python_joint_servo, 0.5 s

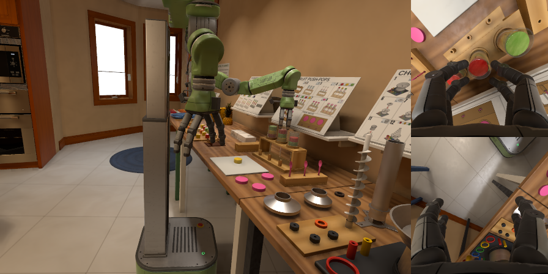R joints 92 -18 79 54 113 156 -24, 67 -603 237, 0 0 -100, 71 70 0, 126, tips 18 -74 147, 18 74 147, -18 74 147, -18 -74 147. L joints -31 25 30 55 125 142 45, 535 -78 199, 0 0 -100, 36 93 0, 39, tips 19 27 146, 18 -28 146, -18 -28 146, -18 28 147. Torso joints 793. Base. Camera 18 -1222 415, 9 97 -24, 100 -8 5
right.servo_j([1.608, -0.309, 1.380, 0.950, 1.975, 2.724, -0.411])
right.gripper.move(0.126)
right.move_thumb(0.018, -0.074, 0.147)
right.move_index(0.018, 0.074, 0.147)
right.move_middle(-0.018, 0.074, 0.147)
right.move_ring(-0.018, -0.074, 0.147)
left.servo_j([-0.543, 0.442, 0.519, 0.962, 2.175, 2.477, 0.780])
left.gripper.move(0.039)
left.move_thumb(0.019, 0.027, 0.146)
left.move_index(0.018, -0.028, 0.146)
left.move_middle(-0.018, -0.028, 0.146)
left.move_ring(-0.018, 0.028, 0.147)
torso.move(0.793)
base.move(0.000, 0.000, 0.000)

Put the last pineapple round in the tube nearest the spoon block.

right.servo_j([1.609, -0.309, 1.381, 0.950, 1.976, 2.724, -0.413])
left.servo_j([-0.575, 0.332, 0.677, 0.984, 2.050, 2.633, 0.684])
left.gripper.move(0.044)
left.move_thumb(0.018, 0.030, 0.146)
left.move_index(0.018, -0.030, 0.146)
left.move_middle(-0.018, -0.030, 0.147)
left.move_ring(-0.018, 0.029, 0.147)
